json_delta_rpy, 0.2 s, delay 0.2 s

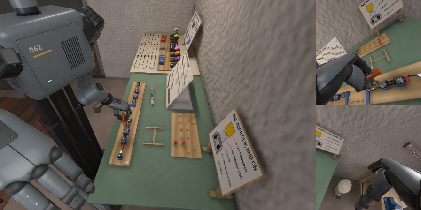R 477 -281 532, 0 0 -100, 100 0 0, 96, tips 17 -13 122, 29 106 123, 6 107 125, -18 107 121. L 240 128 153, 0 1 -100, -75 -66 0, 9, tips 17 -33 123, 24 -58 125, 6 -59 124, -14 -43 56. Base. Camera 671 -299 794, -34 65 -68, 88 47 2

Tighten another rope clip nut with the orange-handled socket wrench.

{"left": {"position": {"x": 0.0, "y": 0.3, "z": -3.0}, "grip": 0.00}}
